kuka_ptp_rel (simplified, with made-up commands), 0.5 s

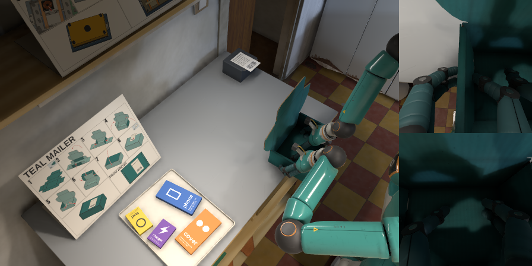R joints 133 24 -133 112 59 -45 -143, 493 -41 862, 54 -4 -84, 5 -100 8, 58, tips 0 -38 145, 12 37 146, -12 38 147. L joints 68 45 -62 125 -148 95 -2, 472 92 871, 58 -2 -81, 4 -100 5, 22, tips 0 20 143, 12 -19 145, -12 -19 145. Torso joints 457. Base. Camera 249 835 2008, 40 -45 -80, -76 -65 -1

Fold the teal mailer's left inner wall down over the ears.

R: PTP_REL {A1 -0.04, A2 -0.05, A3 0.01, A4 0.00, A5 0.00, A6 -0.03, A7 0.04}
R: GRIP(70.5)
L: PTP_REL {A1 -2.91, A2 5.03, A3 2.76, A4 2.29, A5 1.77, A6 -8.09, A7 -2.33}
L: GRIP(3.3)
L: SET_thumb({thumb_x 0.0, thumb_y -9.8, thumb_z -3.4})
L: SET_index({index_x 0.0, index_y 6.7, index_z -2.5})
L: SET_middle({middle_x 0.0, middle_y 5.5, middle_z -1.2})
